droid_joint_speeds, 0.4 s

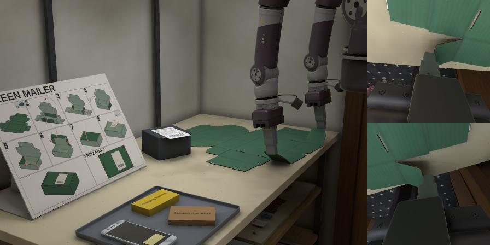R joints 16 48 39 84 -10 18 -7, 366 -291 56, -16 -1 -99, 1 -100 1, 0. L joints -21 53 31 90 11 16 11, 355 66 54, -16 1 -99, 2 -100 -1, 0. Torso joints 877. Base. Camera -278 1191 455, 63 -74 -24, -76 -65 0

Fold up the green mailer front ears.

[-0.32, -0.20, 0.05, 0.18, 0.16, -0.03, 0.16, 1.00, -0.28, -0.04, -0.11, -0.04, 0.01, 0.18, 0.28, 1.00, -0.001, 0.000, 0.000, 0.000]
